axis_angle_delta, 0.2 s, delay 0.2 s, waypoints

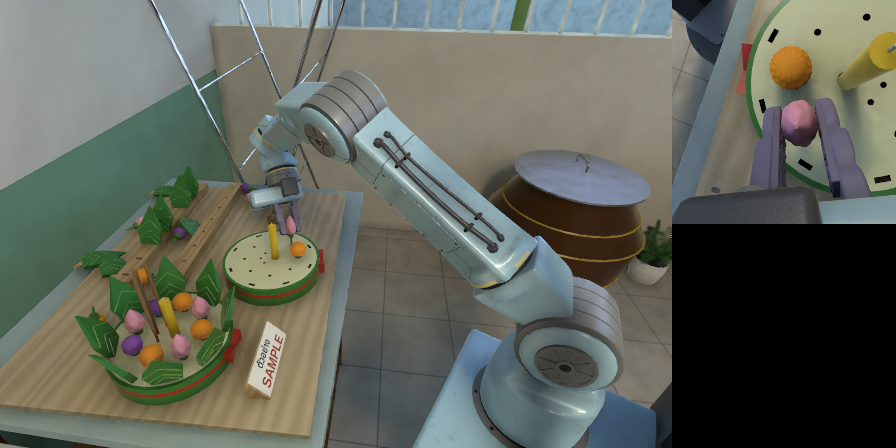R 559 -43 96, -56 37 -74, 54 84 1, 20. Base. Camera 121 448 547, 47 -68 -56, -82 -57 1

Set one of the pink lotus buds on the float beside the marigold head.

position: 0.0 0.2 -0.8; rotation: -0.50 -0.84 0.20 0.7; gripper: 1.6
base: 0.0 0.0 0.0
